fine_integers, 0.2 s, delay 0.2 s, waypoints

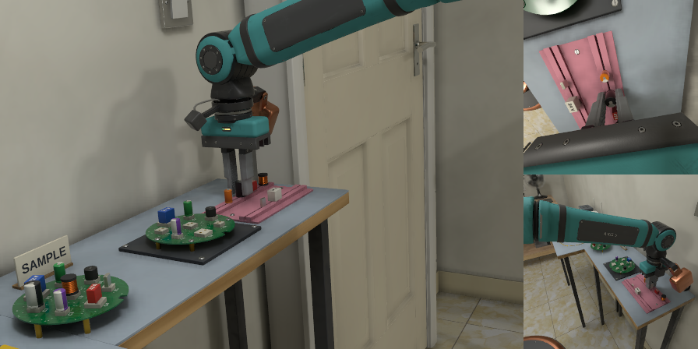R 708 -120 27, -1 0 -100, 100 -9 -1, 18. Camera 151 875 342, 44 -86 -25, -89 -44 -7
70822,-11962,2690,-23156,-21198,87,1818

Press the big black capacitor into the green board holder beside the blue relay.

70798,-11958,2707,-23188,-21198,24,0
